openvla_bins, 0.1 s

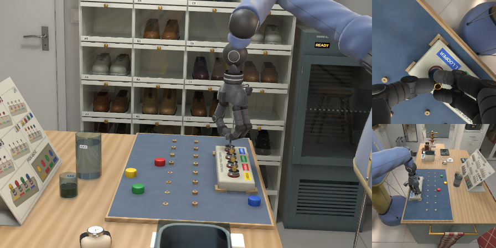R 138 42 1708, -4 96 29, 62 25 -74, 0, tips 0 -12 158, 15 9 160, -15 10 160. Camera 610, 4 -96 -29

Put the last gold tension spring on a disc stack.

128 129 129 128 128 128 0 128 128 128 128 128 128 128 128 128
